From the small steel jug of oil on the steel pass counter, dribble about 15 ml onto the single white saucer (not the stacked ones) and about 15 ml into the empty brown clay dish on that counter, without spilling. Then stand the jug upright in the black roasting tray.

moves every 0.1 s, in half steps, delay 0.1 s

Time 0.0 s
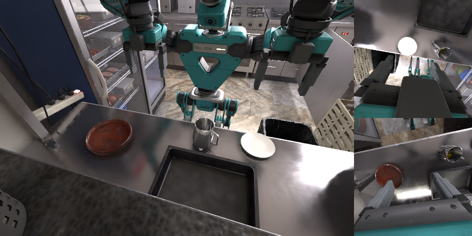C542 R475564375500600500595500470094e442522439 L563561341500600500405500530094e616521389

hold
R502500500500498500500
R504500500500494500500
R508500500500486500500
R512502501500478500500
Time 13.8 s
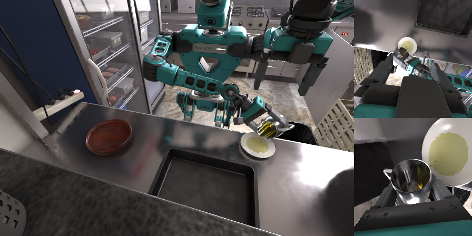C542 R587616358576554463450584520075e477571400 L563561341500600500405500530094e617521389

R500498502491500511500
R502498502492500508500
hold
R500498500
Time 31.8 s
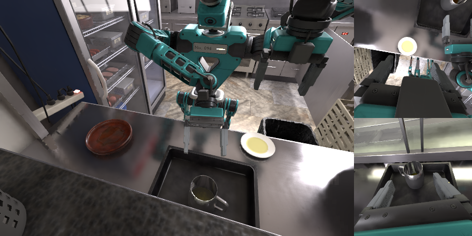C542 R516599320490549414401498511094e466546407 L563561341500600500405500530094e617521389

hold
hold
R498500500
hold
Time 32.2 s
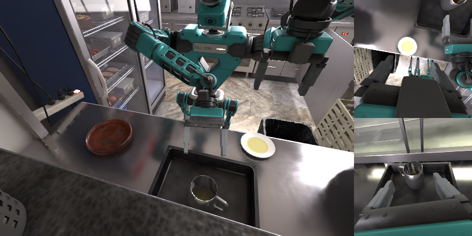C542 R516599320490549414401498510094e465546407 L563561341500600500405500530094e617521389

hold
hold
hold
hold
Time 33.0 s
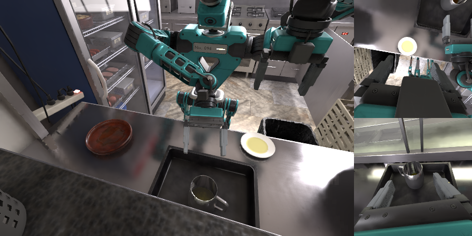C542 R516599320490549414401498510094e465546407 L563561341500600500405500530094e617521389

hold
hold
hold
hold
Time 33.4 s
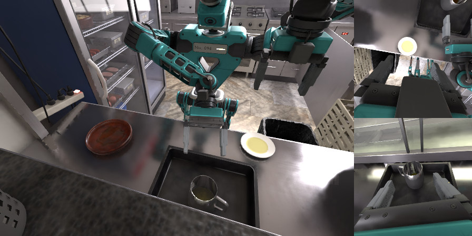C542 R516599320490549414401498510094e465546407 L563561341500600500405500530094e617521389

done
